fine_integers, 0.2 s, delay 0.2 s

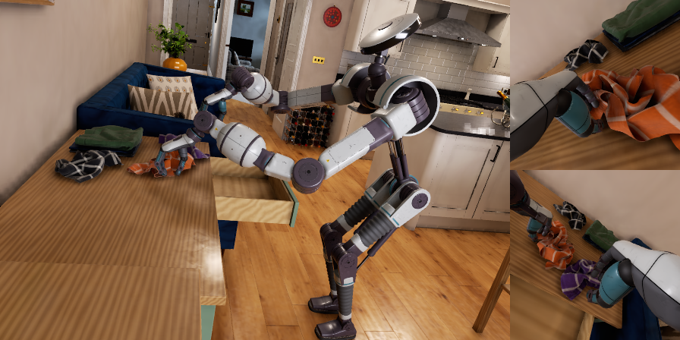R 779 -189 990, 2 1 -100, 100 1 2, 32, tips 22 32 153, 30 84 154, 6 84 154. L 939 76 841, 1 0 -100, -100 -7 -1, 32, tips 22 -32 153, 30 -84 155, 6 -84 155. Base. Camera 911 1529 1436, -20 -91 -35, -98 15 15
77916,-18939,98970,22046,22330,295,3204,2152,3163,15283,2959,8395,15434,588,8418,15446,93886,7587,84093,-22948,21369,-50,3198,2239,-3164,15332,2979,-8370,15511,563,-8432,15473,0,0,0

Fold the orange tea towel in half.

78004,-18952,98912,22049,22333,288,3212,2165,3218,15298,2956,8348,15439,586,8410,15449,93650,7618,83696,-22946,21359,-64,2085,2180,-3695,15328,2978,-7682,15415,540,-7925,15432,6,9,3
